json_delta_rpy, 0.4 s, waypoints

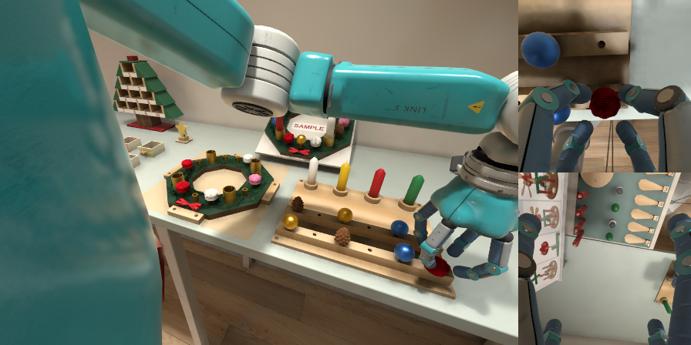R 521 -255 406, 0 0 -100, 0 100 0, 126, tips 0 -73 123, 72 0 123, 0 72 123, -72 0 123. L 465 106 47, 0 1 -100, 97 -22 0, 36, tips 0 25 124, 24 0 123, 0 -24 123, -24 0 123. Base. Head 57 31. Camera 126 75 313, 47 72 -51, 83 -55 0

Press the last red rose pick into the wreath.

{"right": {"position": {"x": -0.1, "y": 0.1, "z": 0.1}, "thumb": {"thumb_x": 0.0, "thumb_y": 0.1, "thumb_z": 0.0}, "index": {"index_x": -0.1, "index_y": 0.0, "index_z": 0.0}, "middle": {"middle_x": 0.0, "middle_y": -0.1, "middle_z": 0.0}}, "left": {"position": {"x": -0.8, "y": 0.2, "z": -16.6}, "rotation": {"roll": -0.1, "pitch": 0.1, "yaw": 0.0}, "grip": 0.29, "index": {"index_x": -0.2, "index_y": 0.0, "index_z": 0.0}, "middle": {"middle_x": 0.0, "middle_y": 0.5, "middle_z": 0.0}, "ring": {"ring_x": 0.0, "ring_y": 0.0, "ring_z": -0.1}}, "head": {"pan": -0.1, "tilt": 0.0}}
